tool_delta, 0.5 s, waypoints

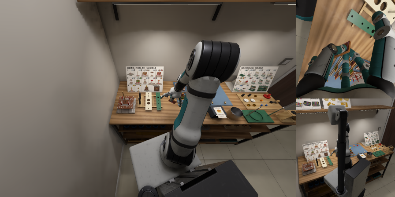R 209 695 541, -12 99 12, 41 -6 91, 4, tips 0 -9 147, 89 -29 145, 6 8 146, -6 8 147, -89 -29 145. Base. Camera 1761, 0 78 62, 100 0 0

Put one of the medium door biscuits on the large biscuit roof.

R546445507501501430497t501518488i501500500m490487490r512482486l499500500 B500499500
